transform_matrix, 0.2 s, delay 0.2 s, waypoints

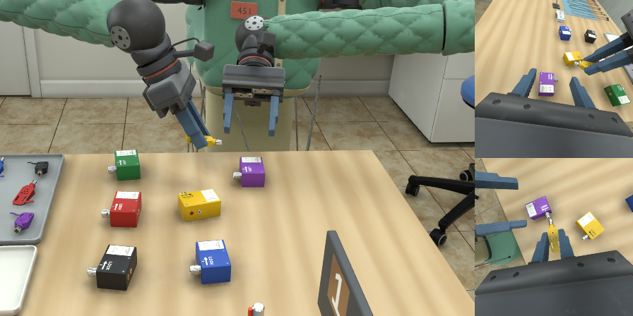R 744 -137 892, 6 49 -87, 99 -12 1, 19. L 695 -53 892, 86 -9 -50, -10 -99 -1, 66. Camera 1658 -118 1337, -88 4 -47, 3 100 4
right matrix: 0.101 0.993 0.063 0.744 0.865 -0.119 0.487 -0.137 0.491 0.005 -0.871 0.892; gripper: 0.019
left matrix: 0.500 -0.102 0.860 0.695 -0.057 -0.995 -0.086 -0.053 0.864 -0.006 -0.503 0.892; gripper: 0.066

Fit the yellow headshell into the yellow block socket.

right matrix: 0.555 0.761 0.337 0.754 0.669 -0.649 0.363 -0.175 0.495 0.024 -0.869 0.917; gripper: 0.000
left matrix: 0.384 -0.642 0.664 0.753 -0.324 -0.767 -0.554 -0.071 0.865 -0.003 -0.503 0.916
